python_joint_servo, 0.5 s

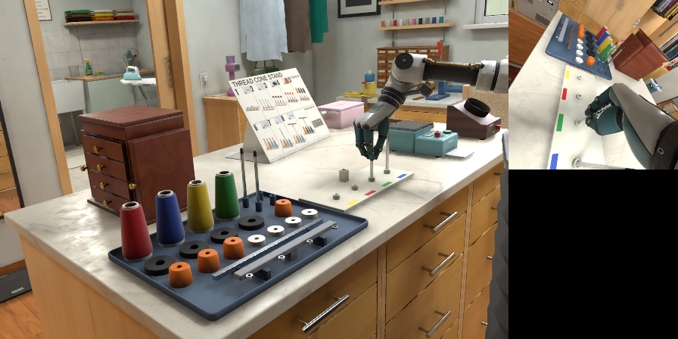R joints 7 57 92 89 -71 -50, 433 -425 85, 3 8 -100, 66 75 8, 0, tips 15 37 124, 24 50 125, 6 49 125, -10 41 59, -22 40 54. Torso joints 439. Base. Camera 181 734 416, 44 -85 -29, -89 -44 -7
arm.servo_j([0.119, 0.992, 1.611, 1.555, -1.239, -0.865])
arm.gripper.move(0.000)
arm.move_thumb(0.015, 0.037, 0.124)
arm.move_index(0.024, 0.050, 0.125)
arm.move_middle(0.006, 0.049, 0.125)
arm.move_ring(-0.010, 0.041, 0.059)
arm.move_little(-0.022, 0.040, 0.054)
torso.move(0.439)
base.move(0.000, 0.000, 0.000)

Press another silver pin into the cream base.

arm.servo_j([0.125, 1.000, 1.611, 1.568, -1.241, -0.864])
arm.move_thumb(0.015, 0.036, 0.124)
arm.move_index(0.024, 0.050, 0.126)
arm.move_middle(0.006, 0.048, 0.125)
arm.move_ring(-0.011, 0.042, 0.059)
arm.move_little(-0.021, 0.040, 0.054)
